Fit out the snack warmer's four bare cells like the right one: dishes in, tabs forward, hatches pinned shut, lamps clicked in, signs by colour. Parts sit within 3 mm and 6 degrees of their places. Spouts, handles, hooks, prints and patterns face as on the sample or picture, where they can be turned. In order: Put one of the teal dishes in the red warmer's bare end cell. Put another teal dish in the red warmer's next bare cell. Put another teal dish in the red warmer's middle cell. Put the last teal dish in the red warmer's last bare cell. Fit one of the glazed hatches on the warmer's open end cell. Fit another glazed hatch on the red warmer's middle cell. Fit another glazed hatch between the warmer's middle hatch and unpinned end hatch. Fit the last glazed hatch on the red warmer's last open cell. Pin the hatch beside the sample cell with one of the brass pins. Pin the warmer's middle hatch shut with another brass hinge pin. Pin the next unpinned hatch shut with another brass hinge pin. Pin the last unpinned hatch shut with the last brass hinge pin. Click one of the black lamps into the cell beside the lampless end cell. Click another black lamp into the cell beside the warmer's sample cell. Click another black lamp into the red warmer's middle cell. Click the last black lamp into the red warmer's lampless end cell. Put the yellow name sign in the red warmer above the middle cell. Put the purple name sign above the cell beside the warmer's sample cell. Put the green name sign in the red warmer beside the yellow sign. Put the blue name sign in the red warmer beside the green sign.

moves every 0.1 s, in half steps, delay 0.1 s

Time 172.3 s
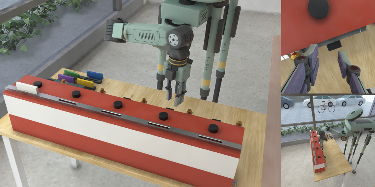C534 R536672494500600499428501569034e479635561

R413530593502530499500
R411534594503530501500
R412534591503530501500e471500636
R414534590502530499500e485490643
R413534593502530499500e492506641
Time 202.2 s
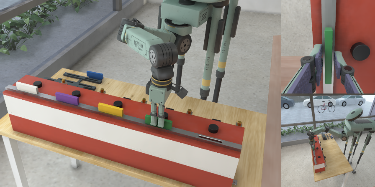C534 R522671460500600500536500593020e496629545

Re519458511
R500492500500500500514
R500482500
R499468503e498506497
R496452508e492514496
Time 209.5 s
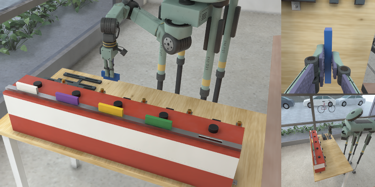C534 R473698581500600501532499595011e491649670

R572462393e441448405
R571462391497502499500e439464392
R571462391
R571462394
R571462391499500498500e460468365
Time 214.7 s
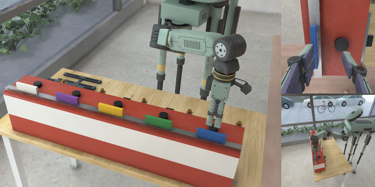C534 R568659453500600499537501593052e526626529

R532486587503500501540
R525492565502500499535e472494516
R516496545e481506503
R510496525e491510497
hold
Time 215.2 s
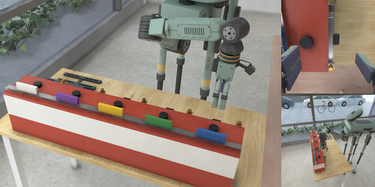C534 R576656473499600498537502593096e516621536

hold
hold
hold
hold
hold
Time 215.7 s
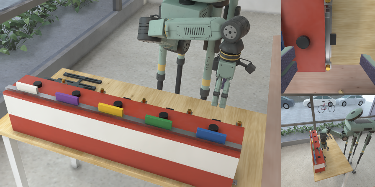C534 R576656474499600499537501593105e515622535

hold
hold
hold
hold
hold
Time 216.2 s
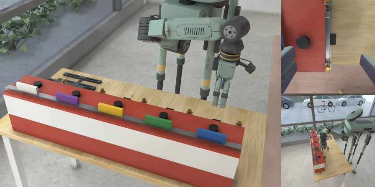C534 R576656474499600499537501593105e515622535

done
